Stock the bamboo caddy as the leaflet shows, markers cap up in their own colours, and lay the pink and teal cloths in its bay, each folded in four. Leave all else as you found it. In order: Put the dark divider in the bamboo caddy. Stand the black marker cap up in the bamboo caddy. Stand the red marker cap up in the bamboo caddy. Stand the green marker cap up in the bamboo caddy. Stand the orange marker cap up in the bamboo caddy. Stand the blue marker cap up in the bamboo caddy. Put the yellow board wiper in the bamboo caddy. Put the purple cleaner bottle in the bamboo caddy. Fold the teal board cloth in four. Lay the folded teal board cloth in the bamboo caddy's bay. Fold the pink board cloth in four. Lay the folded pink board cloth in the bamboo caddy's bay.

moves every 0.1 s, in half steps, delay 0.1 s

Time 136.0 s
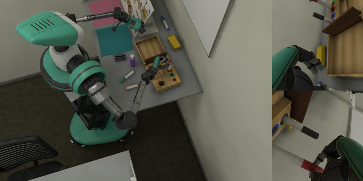C566 R537897480595520523477497597003t515534624i516560625m506544565r490541557l479538554e469863369 L490902547536589528421513560026t515474624i524432626m506433625r490460566l479461560e373874548

R500512500
R500512500
R500498500
hold
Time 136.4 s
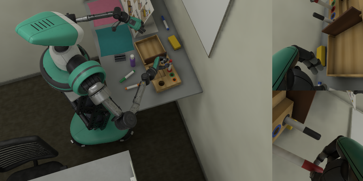C566 R537899480595519523477496597003t514534624i516560625m506544565r490541557l479538554e468865369 L490902547536589528421513560026t515474624i524432626m506433625r490460566l479461560e373874548

hold
hold
hold
hold
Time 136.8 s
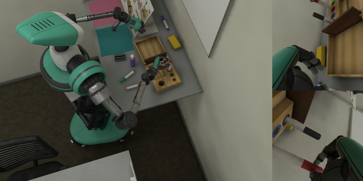C566 R537899480595520523477497597003t515534624i516560625m506544565r490541557l479538554e469864369 L490902547536589528421513560026t515474624i524432626m506433625r490460566l479461560e373874548

hold
R501496502
R504494505
R504498505
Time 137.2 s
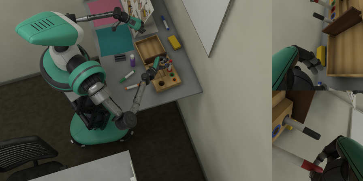C566 R537898480595520523477497597003t515534624i516560625m506544565r490541557l479538554e469864369 L490902547536589528421513560026t515474624i524432626m506433625r490460566l479461560e373874548

R503504503
R500510503
R498510501
R500512500
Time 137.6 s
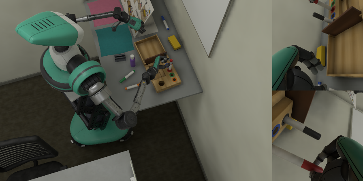C566 R538899481595520523477497597003t515534624i516560625m506544565r490541557l479538554e469865370 L490902547536589528421513560026t515474624i524432626m506433625r490460566l479461560e373874548

R502512499
R500512500
R500512500
R500512500
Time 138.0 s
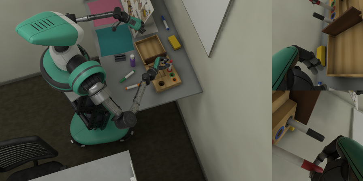C566 R538901481595520523477497597003t515534624i516560625m506544565r490541557l479538554e467867371 L490902547536589528421513560026t515474624i524432626m506433625r490460566l479461560e373874548

R500512500
R498512501
R497512500
R499512498
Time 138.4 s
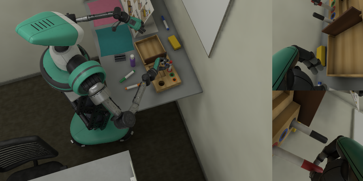C566 R538904481595520523477497597003t515534624i516560625m506544565r490541557l479538554e466869372 L490902547536589528421513560026t515474624i524432626m506433625r490460566l479461560e373874548

R500512500
R501510502
R500512500
R500512500
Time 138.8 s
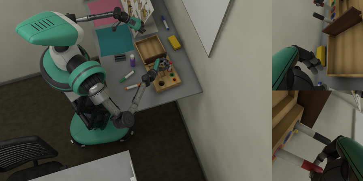C566 R538906481595520523477497597003t515534624i516560625m506544565r490541557l479538554e464871373 L490902547536589528421513560026t515474624i524432626m506433625r490460566l479461560e373874548

R497510500
R499498498
hold
hold
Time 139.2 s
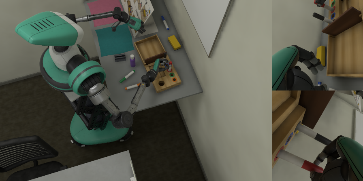C566 R537907481595520523477496597003t514534624i516560625m506544565r490541557l479538554e463872373 L490902547536589528421513560026t515474624i524432626m506433625r490460566l479461560e373874548

hold
hold
hold
Rt502516495i502485495
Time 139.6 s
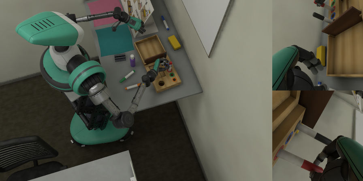C566 R538907481595520523477497597003t515534624i516560625m506544565r490541557l479538554e464871373 L490902547536589528421513560026t515474624i524432626m506433625r490460566l479461560e373874548

Rt500504499i500496499
Rt500499500i500501500
Rt500499500i500501500
Rt500498500i500502500
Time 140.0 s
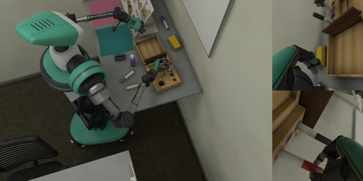C566 R538907481595520523477497597006t514532625i516562626m506544565r490541557l479538554e464871373 L490902547536589528421513560026t515474624i524432626m506433625r490460566l479461560e373874548

Rt500498500i500502500
Rt501493500i500507500m500500502r500500502l500500501
Rt501492500i500508500m500501504r500500504l500500502
Rm500501504r500499503l500501504
Rm500501504
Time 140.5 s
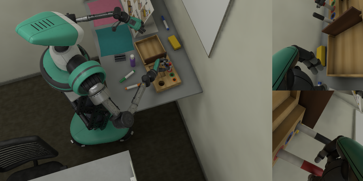C566 R538907481595520523477497597017t515525625i516569626m506545568r490541560l479538556e464871373 L490902547536589528421513560026t515474624i524432626m506433625r490460566l479461560e373874548

Rm500498505r500500502l500501503
Rm500498504r500500502
Rm500499503
Rm500500502r500500502
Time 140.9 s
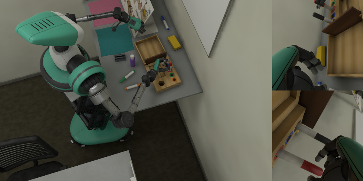C566 R538907481595520523477497597019t515523624i516571626m506543573r490540563l479539559e464871373 L490902547536589528421513560026t515474624i524432626m506433625r490460566l479461560e373874548

Ri499500500
Rr500500502
R497498500r500500502
R493492498
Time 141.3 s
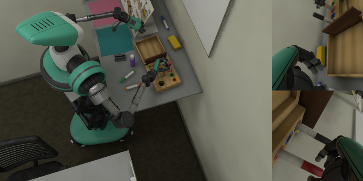C566 R538907481595520523477497597019t515523624i515571626m506543574r491540565l479539559e464871373 L490902547536589528421513560026t515474624i524432626m506433625r490460566l479461560e373874548

R487482497
R482472497
R482460497499502496500
R489446499498504491500
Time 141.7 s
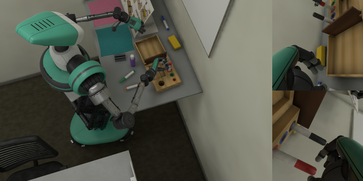C566 R535903480595520523477497597019t515523625i515571626m506543574r491540566l479539559e465869371 L490902547536589528421513560026t515474624i524432626m506433625r490460566l479461560e373874548

R501430502496506485500
R518416506492508481500
R533406509491512476500
R544398513490514472500
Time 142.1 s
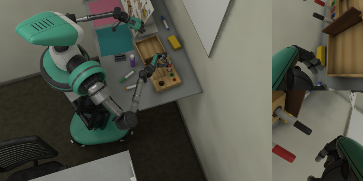C566 R536888481598510518482503598019t515523625i515571626m506543574r491540566l479539559e469863369 L490902547536589528421513560026t515474624i524432626m506433625r490460566l479461560e373874548

R547396513490514469500
R548394515490514469500
R548396515487514472500
R547396516481516474500
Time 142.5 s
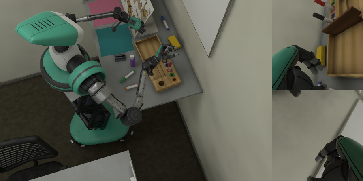C566 R546867483599491508493513599019t515523625i515571626m506543574r491540566l479539559e476860373 L490902547536589528421513560026t515474624i524432626m506433625r490460566l479461560e373874548

R539398520474518475500
R526408528465518479500
R509424539456514487500
R488448551449506495500
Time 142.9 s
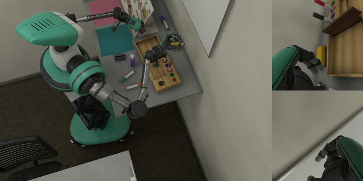C566 R552849486597477500507528596019t515523625i515571626m506543574r491540566l479539559e483856382 L490902547536589528421513560026t515474624i524432626m506433625r490460566l479461560e373874548

R465470562446498497500
R446492567444490501500e528476560
R432508568446482503500
R421522567448476503500
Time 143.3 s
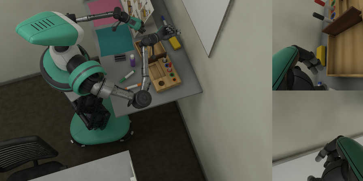C566 R545842500597477511507565576019t515523625i515571626m506543574r491540566l479539559e490851395 L490902547536589528421513560026t515474624i524432626m506433625r490460566l479461560e373874548

R414534562450474502500
R412540556452472501500
R410542550453470499500
R406546543453468499500
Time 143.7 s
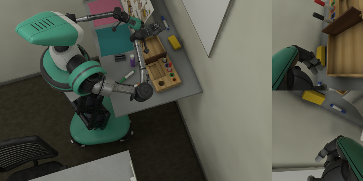C566 R530849512593484532496585553019t515523625i515571626m506543574r491540566l479539559e493849405 L490902547536589528421513560026t515474624i524432626m506433625r490460566l479461560e373874548

R405548536455468498500
R405554526455466495500
R407556516455466495500
R407560506455464495500
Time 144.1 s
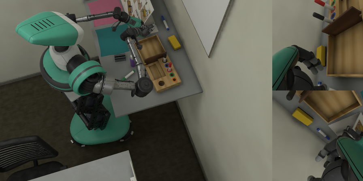C566 R508861521581498558490598518019t515523625i515571626m506543574r491540566l479539559e493849412 L490902547536589528421513560026t515474624i524432626m506433625r490460566l479461560e373874548

R408560501454464494500
R411562495454464494500
R413564488454464491500
R420564478454464491500
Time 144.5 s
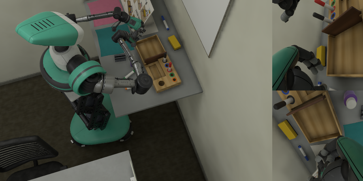C566 R490874521565516574494598483019t515523625i515571626m506543574r491540566l479539559e493849417 L490902547536589528421513560026t515474624i524432626m506433625r490460566l479461560e373874548

R425564465454464491500
R434566453451466491500
R437566448453466489500
R442566444453464489500
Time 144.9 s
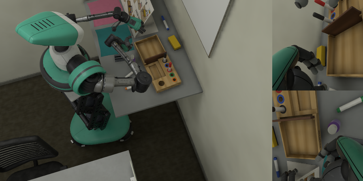C566 R474888514547538579509588453019t515523625i515571626m506543574r491540566l479539559e492850420 L490902547536589528421513560026t515474624i524432626m506433625r490460566l479461560e373874548

R446564441453466489500
R454562434450466489500
R463558427449468488500
R476554417449468488500e503492503
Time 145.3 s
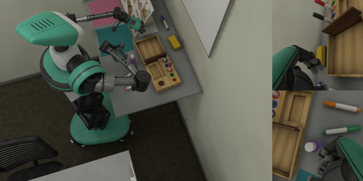C566 R463902501532561573530566431019t515523625i515571626m506543574r491540566l479539559e491851422 L490902547536589528421513560026t515474624i524432626m506433625r490460566l479461560e373874548

R484550410449470488500e510468512
R489548408451470488500e513446528
R492548411451470488500e509448536
R494552417454474488500e500478531
